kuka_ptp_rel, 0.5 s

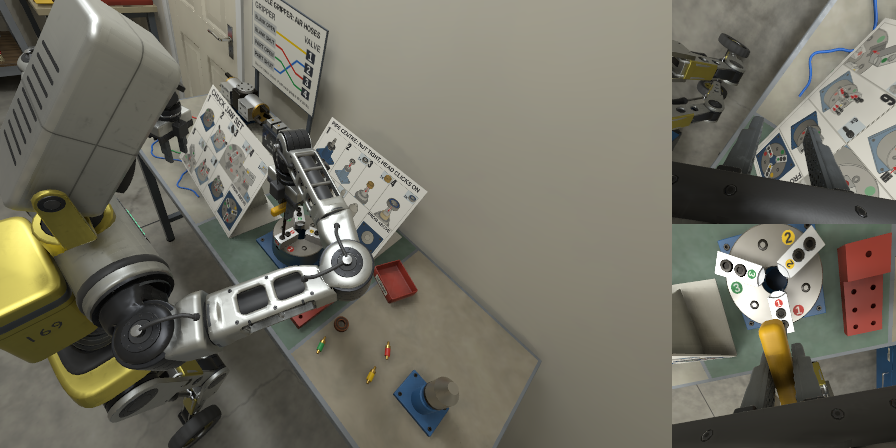R joints 107 28 -90 99 -74 95 -105, 418 -77 227, 0 -1 -100, -5 -100 1, 17. L joints 109 73 -88 130 108 -102 -10, 309 270 213, 0 0 -100, 94 35 0, 43. Torso joints 428. Base. Camera 54 -445 820, 57 33 -75, 69 -69 21

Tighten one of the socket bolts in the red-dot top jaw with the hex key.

R: PTP_REL {A1 -2.30, A2 0.35, A3 2.42, A4 0.44, A5 -1.71, A6 1.20, A7 -37.93}
R: GRIP(0.3)
L: PTP_REL {A1 0.15, A2 -0.09, A3 0.11, A4 -0.10, A5 0.21, A6 -0.17, A7 0.04}
SET_torso({t1 -1.3})
